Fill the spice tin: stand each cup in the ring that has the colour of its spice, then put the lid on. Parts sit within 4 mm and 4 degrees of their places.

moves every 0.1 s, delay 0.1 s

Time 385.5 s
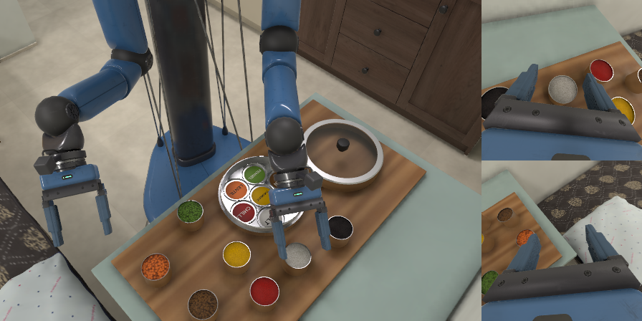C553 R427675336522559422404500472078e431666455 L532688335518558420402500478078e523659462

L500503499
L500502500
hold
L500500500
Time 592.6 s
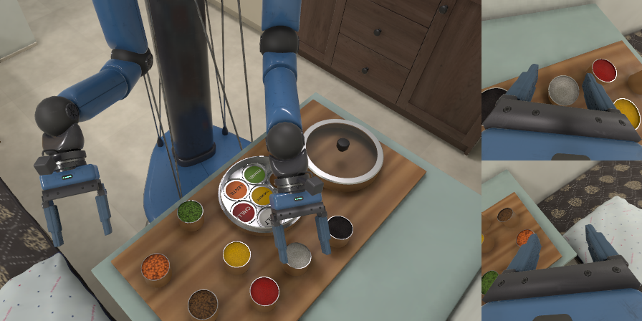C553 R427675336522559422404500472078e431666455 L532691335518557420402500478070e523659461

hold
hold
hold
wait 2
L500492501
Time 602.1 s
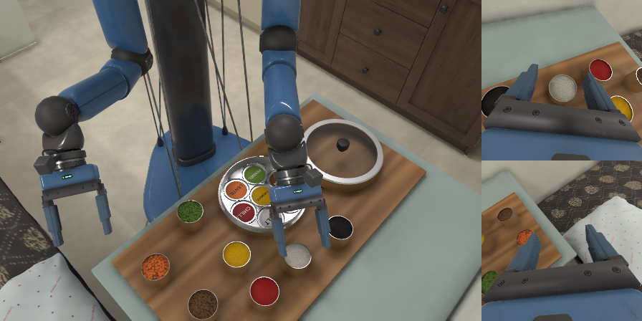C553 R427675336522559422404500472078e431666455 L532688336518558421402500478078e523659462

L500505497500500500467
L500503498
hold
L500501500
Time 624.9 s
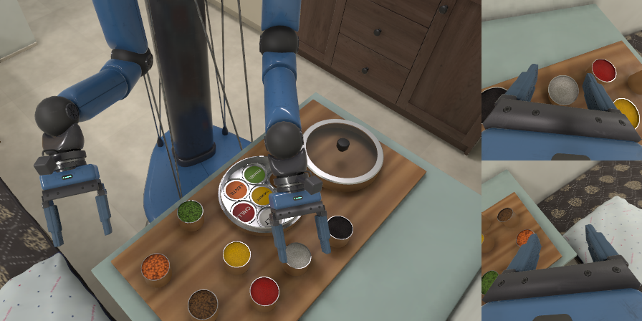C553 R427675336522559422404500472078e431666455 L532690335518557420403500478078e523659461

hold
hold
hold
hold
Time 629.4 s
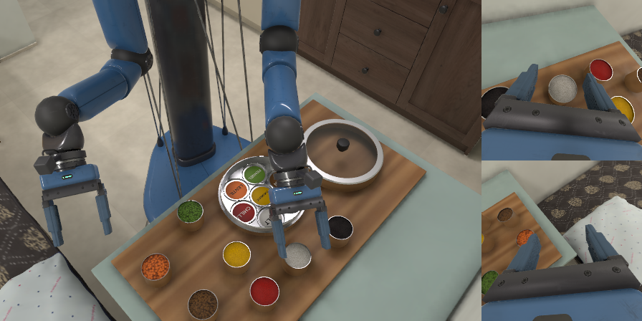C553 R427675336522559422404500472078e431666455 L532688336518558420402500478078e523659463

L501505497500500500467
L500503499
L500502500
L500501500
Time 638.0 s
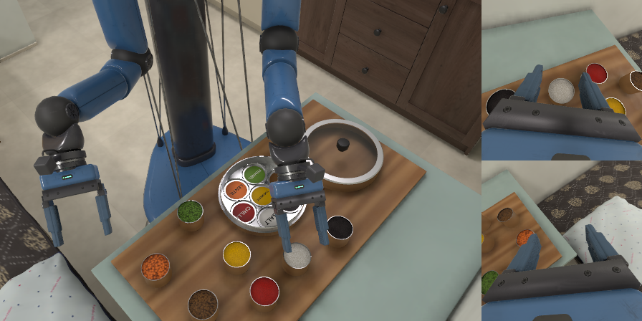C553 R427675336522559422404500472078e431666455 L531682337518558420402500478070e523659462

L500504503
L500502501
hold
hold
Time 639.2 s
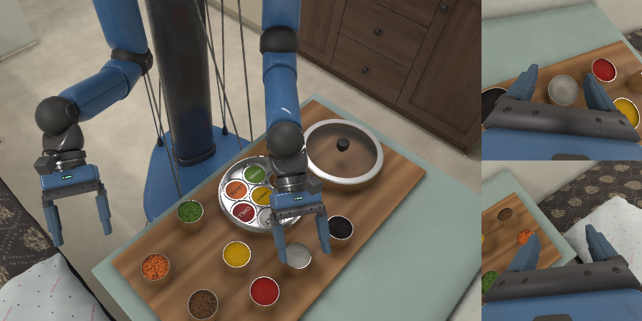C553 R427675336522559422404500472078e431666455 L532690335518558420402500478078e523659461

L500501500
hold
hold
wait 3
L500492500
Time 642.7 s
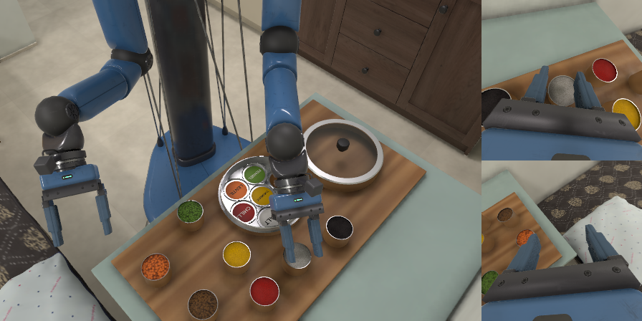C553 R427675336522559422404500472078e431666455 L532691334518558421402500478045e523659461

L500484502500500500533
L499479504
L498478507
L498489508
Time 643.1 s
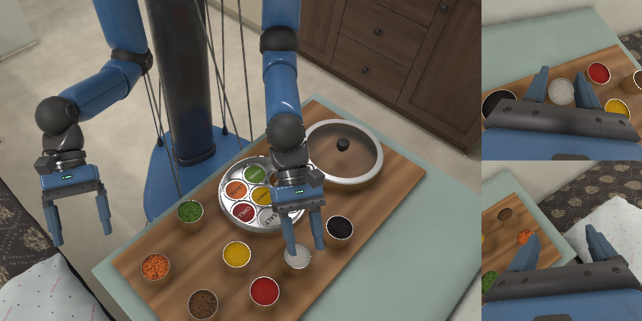C553 R427675336522559422404500472078e431666455 L532684336518558421402500478052e523659461

L499501507
L500504503
hold
hold
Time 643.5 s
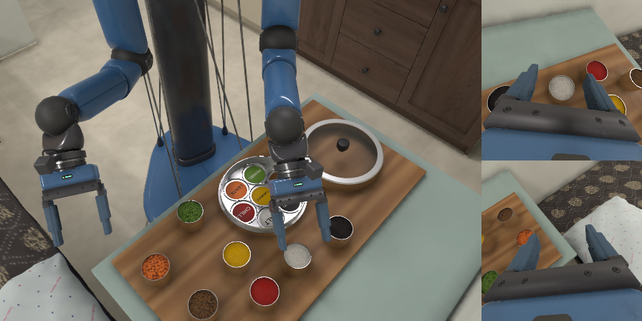C553 R427675336522559422404500472078e431666455 L531683338518558421402500478078e523660464

hold
L500506498
L501513495
L501514494
L501512495
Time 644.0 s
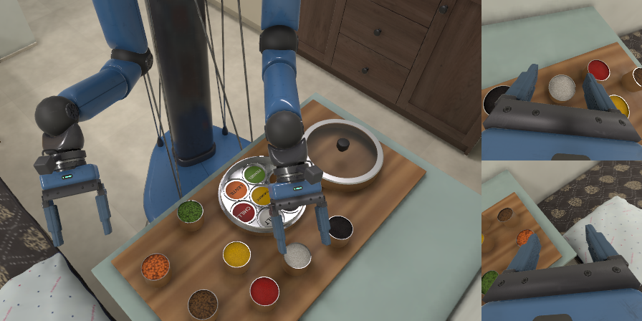C553 R427675336522559422404500472078e431666455 L531686337518558421402500478078e523659463

L501509496
L501506497499500500467
L500503499
L500502500
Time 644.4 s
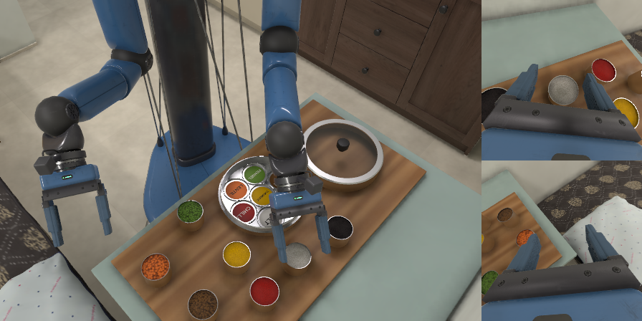C553 R427675336522559422404500472078e431666455 L532690335518558420402500478078e523659461

L500501500
hold
hold
hold
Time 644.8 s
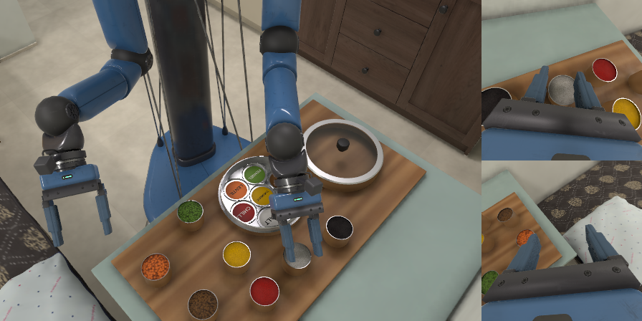C553 R427675336522559422404500472078e431666455 L532691335518557420402500478045e523659461

hold
L500492500
L500484501500500500533
L499478504
L498478507
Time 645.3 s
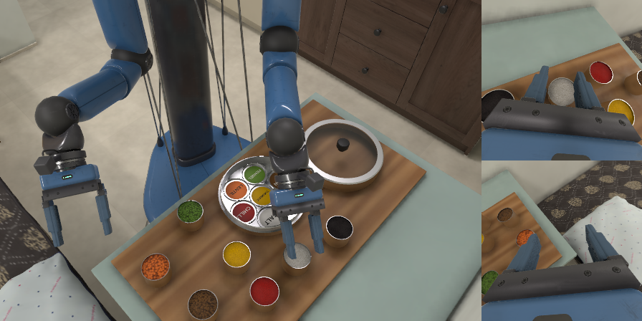C553 R427675336522559422404500472078e431666455 L532686335518557420402500478045e523659461

L498489508
L499501506
L500504503
L500502501
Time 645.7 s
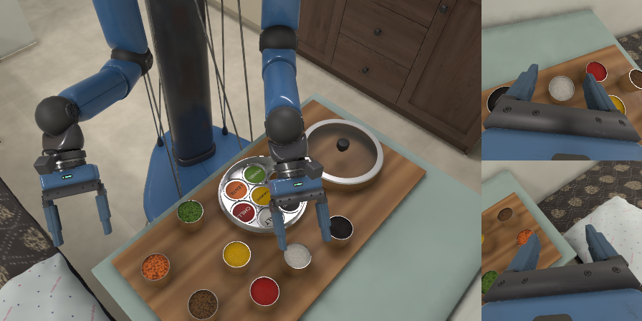C553 R427675336522559422404500472078e431666455 L531683338518557420402500478078e523660464

hold
hold
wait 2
L501506497
L501513494
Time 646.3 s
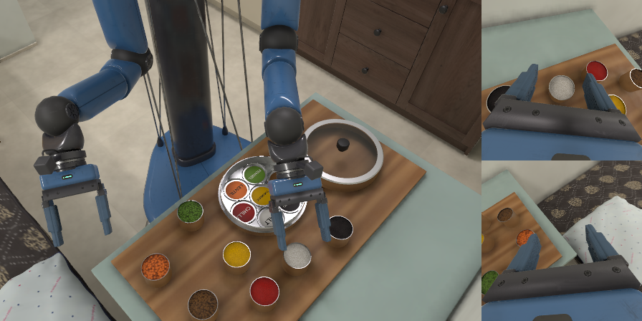C553 R427675336522559422404500472078e431666455 L531683338518557420402500478078e523660464

L502514494
L502512495
L501509496
L500506497500500500467
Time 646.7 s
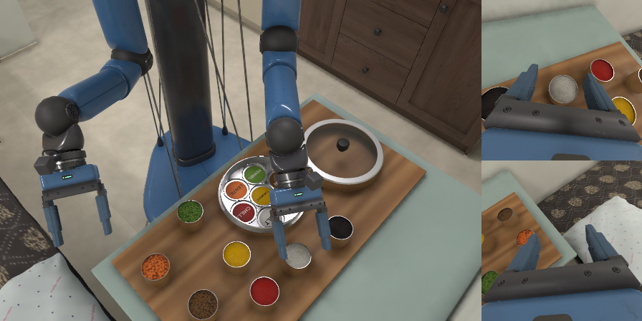C553 R427675336522559422404500472078e431666455 L532689335518557420402500478078e523659462

L500503498
L500502499
hold
hold
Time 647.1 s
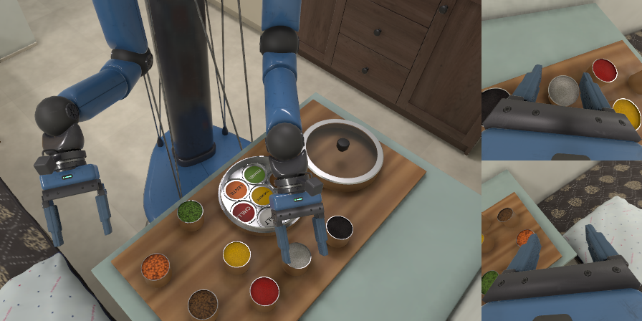C553 R427675336522559422404500472078e431666455 L532691334518557420402500478058e523659461

hold
hold
hold
L500492501
L500484501500500500533
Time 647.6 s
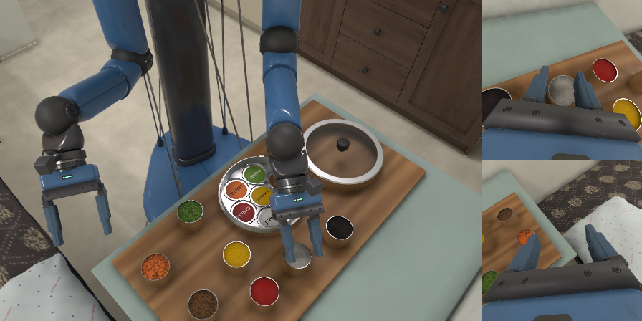C553 R427675336522559422404500472078e431666455 L532691334518558420402500478045e523659461

L499478504
L498478507
L498489508
L499501506
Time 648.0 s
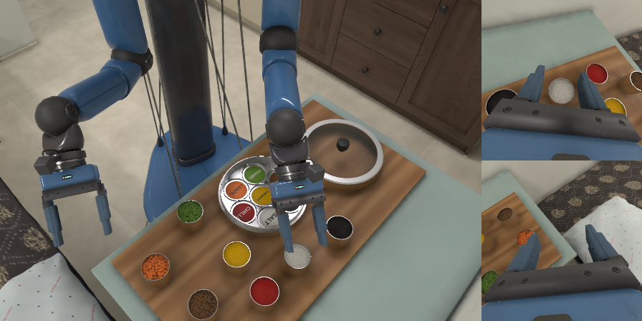C553 R427675336522559422404500472078e431666455 L531682337518557420402500478064e523659462

L499504504
L500502501
hold
hold
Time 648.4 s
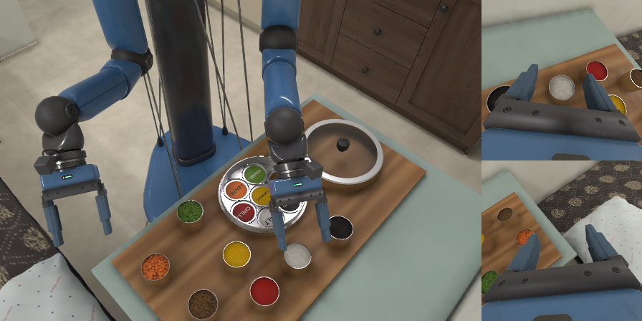C553 R427675336522559422404500472078e431666455 L531683338518557420402500478078e523660464

L500506498
L501513495
L501514494
L501512494
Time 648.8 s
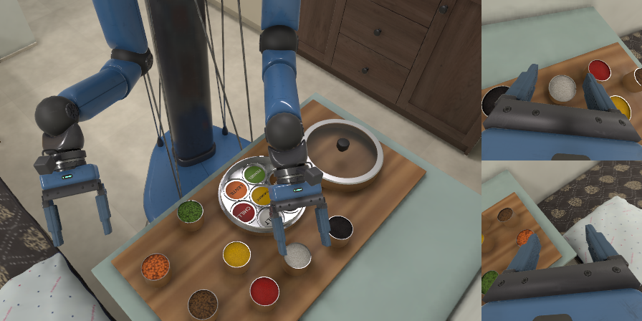C553 R427675336522559422404500472078e431666455 L531687336518558420402500478078e523659463

L501509496
L500506497500500500467
L500503499
L500502499
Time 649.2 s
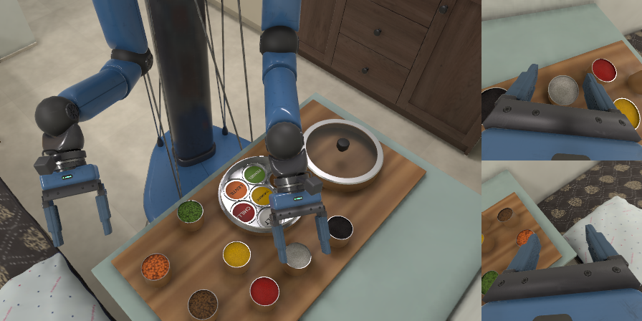C553 R427675336522559422404500472078e431666455 L532690335518558420402500478078e523659461

hold
hold
hold
hold
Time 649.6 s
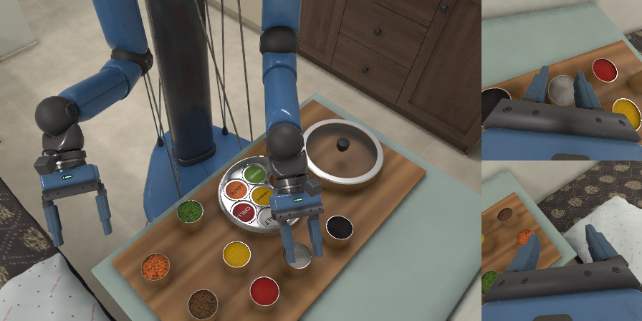C553 R427675336522559422404500472078e431666455 L532691334518558420402500478045e523659461

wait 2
L500492501
L500484502500500500533
L499478504
L498478507
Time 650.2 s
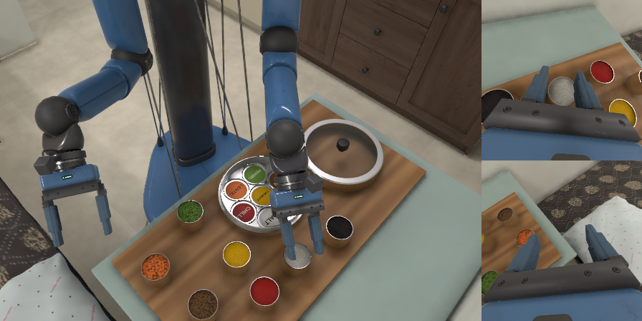C553 R427675336522559422404500472078e431666455 L532687335518558420402500478045e523659461

L498489508
L499501506
L500504503
hold
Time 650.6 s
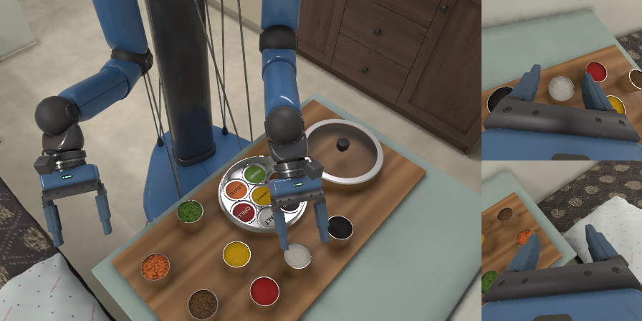C553 R427675336522559422404500472078e431666455 L531683338518558420402500478077e523660464

hold
hold
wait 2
L501507498
L501513495
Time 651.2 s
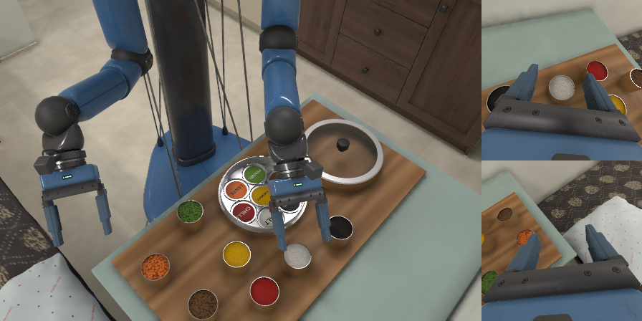C553 R427675336522559422404500472078e431666455 L531683338518558420402500478078e523660464

L501514493
L501512494
L501509496
L500505498500500500467
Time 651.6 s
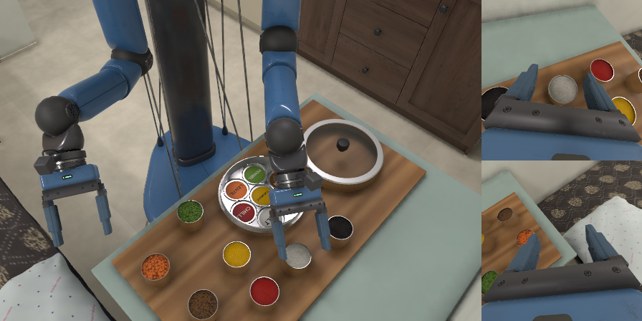C553 R427675336522559422404500472078e431666455 L532689335518558420402500478078e523659462

L500503499
L500502499
hold
hold
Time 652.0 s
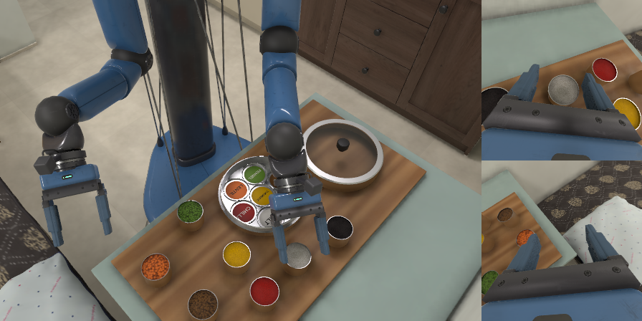C553 R427675336522559422404500472078e431666455 L532691335518558420402500478067e523659461

hold
hold
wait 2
L500492500
L500484501500500500533
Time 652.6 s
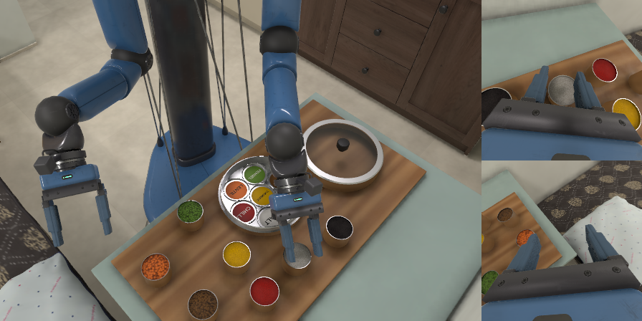C553 R427675336522559422404500472078e431666455 L532691334518558420402500478045e523659461

L499479504
L498479508
L498489508
L499501506
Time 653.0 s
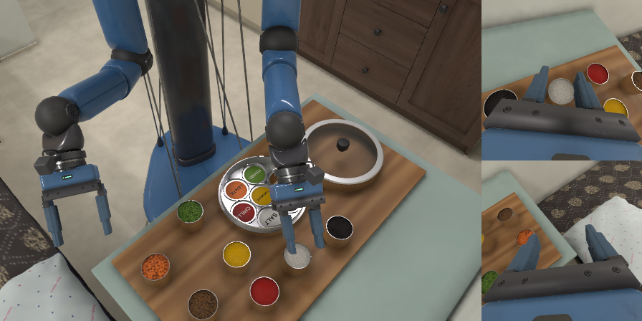C553 R427675336522559422404500472078e431666455 L531683336518558420402500478045e523659462

L500504503
hold
hold
hold
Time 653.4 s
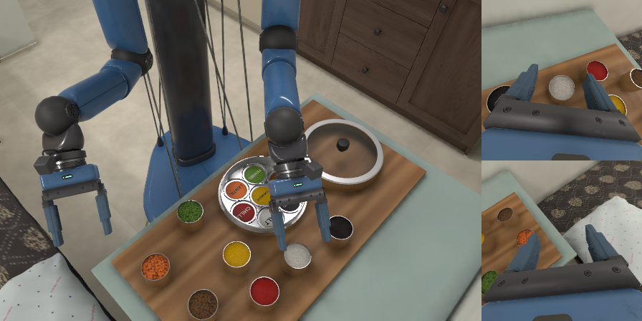C553 R427675336522559422404500472078e431666455 L531683338518558420402500478078e523660464

hold
L501506498
L501512495
L501514494
L501513494
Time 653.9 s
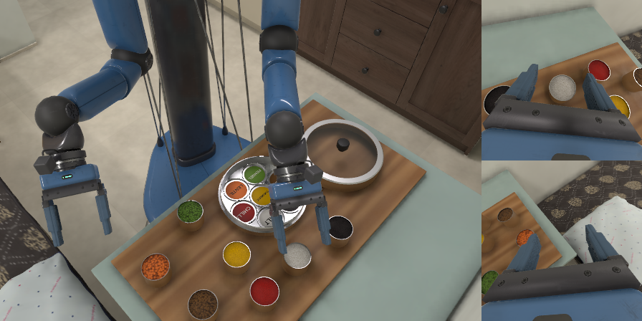C553 R427675336522559422404500472078e431666455 L531686337518558420402500478078e523659463

L501509496
L500505497500500500467
L500503499
L500502500
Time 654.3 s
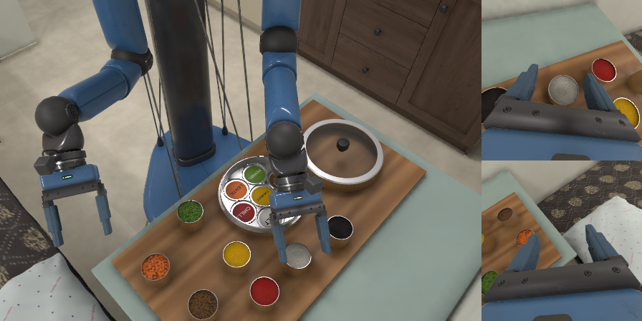C553 R427675336522559422404500472078e431666455 L532690335518558420402500478078e523659461

L500501500
hold
hold
hold
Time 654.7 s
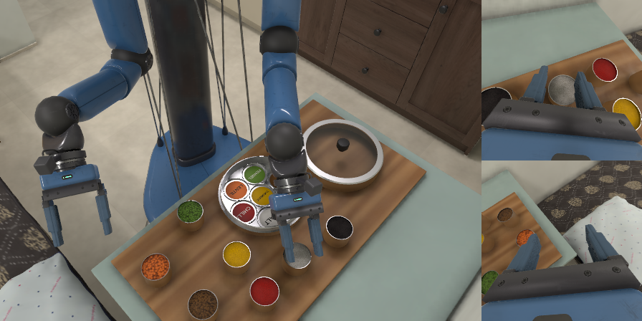C553 R427675336522559422404500472078e431666455 L532691335518558420402500478045e523659461

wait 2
L500492500
L500484501500500500533
L499479504
L499478507
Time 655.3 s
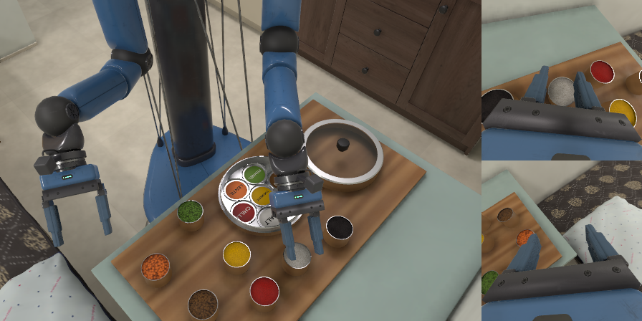C553 R427675336522559422404500472078e431666455 L532687335518558420402500478045e523659461

L499489508
L499501507
L499504503
hold
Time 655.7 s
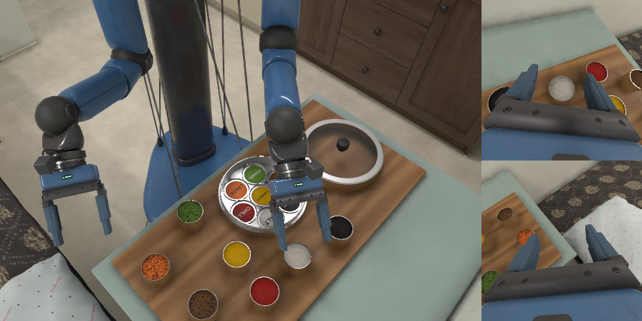C553 R427675336522559422404500472078e431666455 L531682337518558421402500478078e523660464

hold
hold
L501506498
L501513495
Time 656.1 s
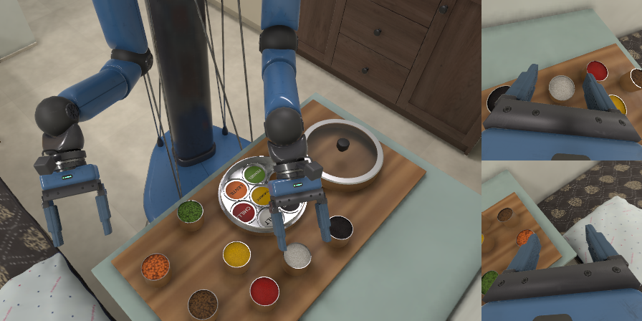C553 R427675336522559422404500472078e431666455 L531683338518558420402500478078e523660464

L501514494
L501512494
L501509496
L501506498500500500467
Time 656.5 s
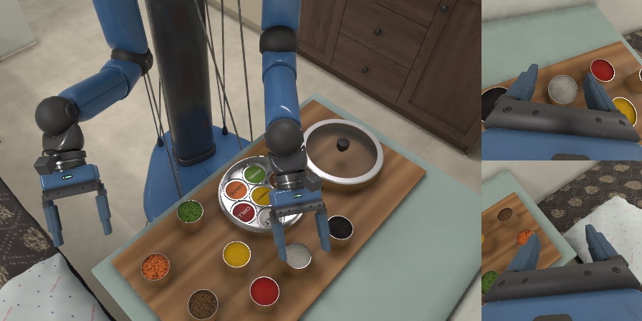C553 R427675336522559422404500472078e431666455 L532689335518558421402500478078e523659462

L500503499
L500502499
hold
hold
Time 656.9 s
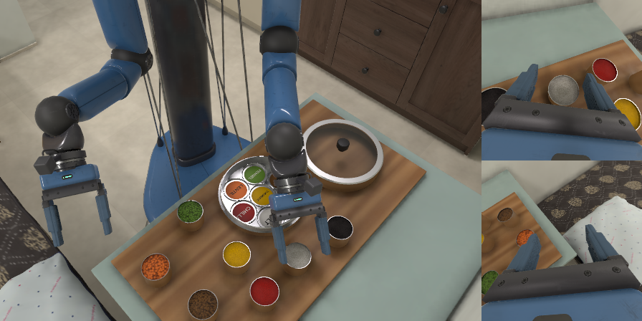C553 R427675336522559422404500472078e431666455 L532691335518558421402500478078e523659461

hold
hold
hold
hold
L500492501
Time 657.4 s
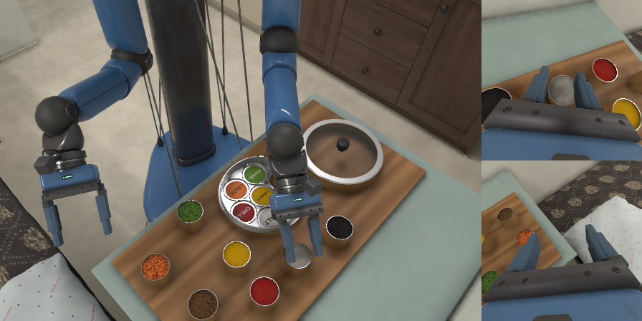C553 R427675336522559422404500472078e431666455 L532691334518558420402500478045e523659461

L500484501500500500533
L499479504
L498478507
L498489508
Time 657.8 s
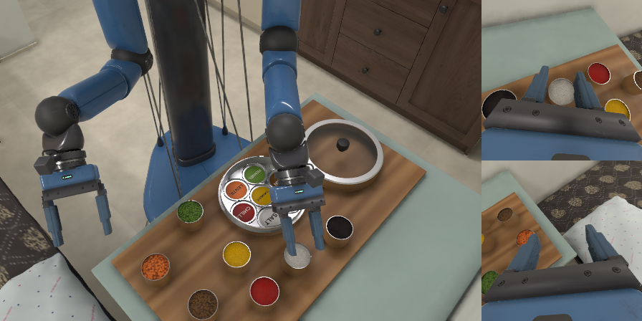C553 R427675336522559422404500472078e431666455 L532684336518558420402500478045e523659461

L499501506
L500504503
L500502501
hold
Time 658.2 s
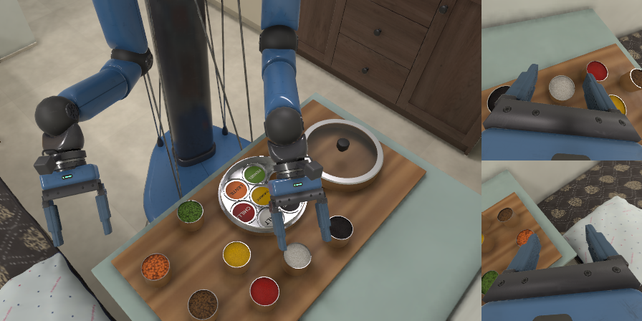C553 R427675336522559422404500472078e431666455 L531683338518558420402500478078e523660464

hold
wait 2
L501506497
L502512495
L502514494
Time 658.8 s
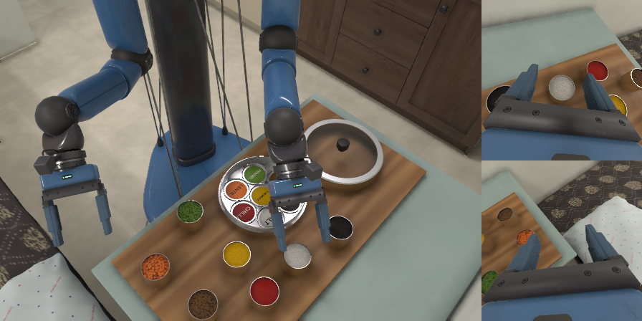C553 R427675336522559422404500472078e431666455 L531684337518558421402500478078e523660463

L501512494
L500509496
L500506498500500500467
L500503499
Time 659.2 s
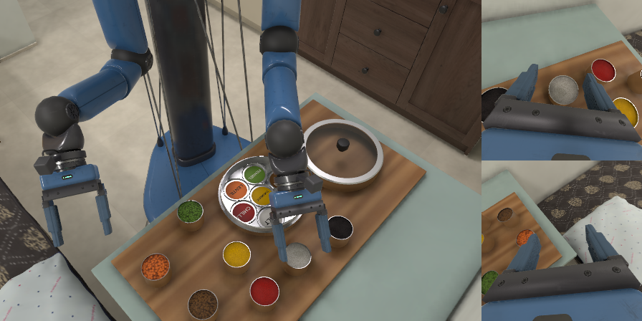C553 R427675336522559422404500472078e431666455 L532690335518558421402500478078e523659462

L500502499
hold
hold
hold
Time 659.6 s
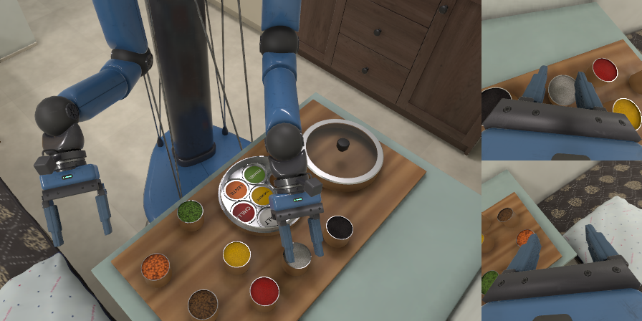C553 R427675336522559422404500472078e431666455 L532691334518558421402501478045e523659461

hold
hold
L500492501
L500484501500500500533
L499479504
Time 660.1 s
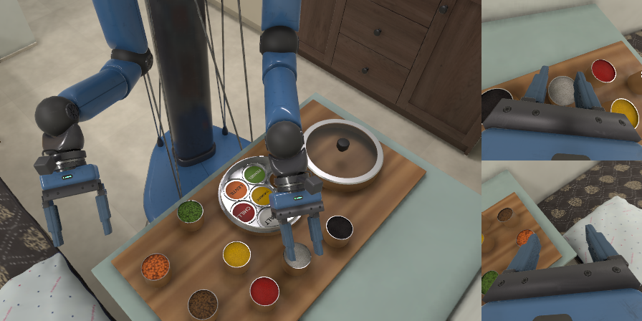C553 R427675336522559422404500472078e431666455 L532688335518558421402501478045e523659461

L498478507
L498489508
L499501506
L500504503
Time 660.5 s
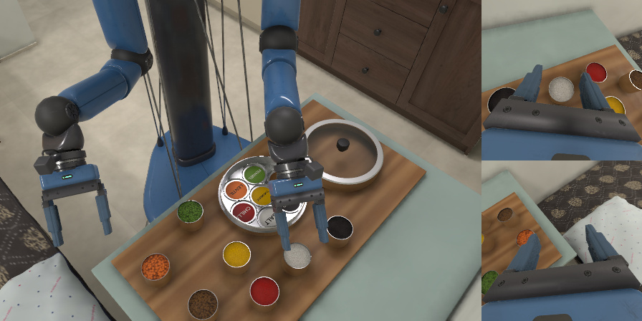C553 R427675336522559422404500472078e431666455 L531682337518558421402501478072e523659463

hold
hold
hold
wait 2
L501506498
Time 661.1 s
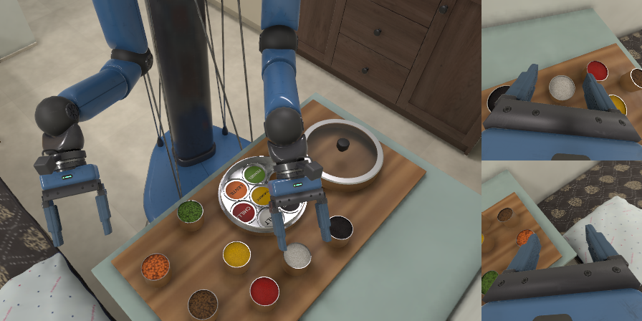C553 R427675336522559422404500472078e431666455 L531683338518558421402500478078e523660464

L501513495
L501514494
L501512494
L501509496
